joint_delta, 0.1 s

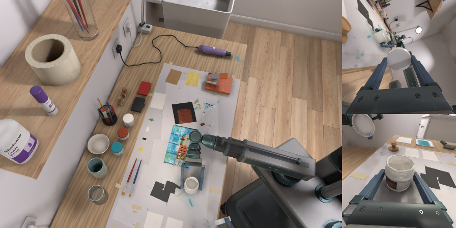R joints 47 52 32 70 -101 86, 510 -345 23, 55 76 -34, 81 -58 0, 80. L joints -9 60 43 90 -96 165, 486 -140 104, -26 -97 0, -25 7 97, 66. Torso joints 375. Camera 741 -158 1252, -25 -41 -88, -87 50 1

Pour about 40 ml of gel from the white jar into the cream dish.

R499500500500501501460 L500500500500500500490
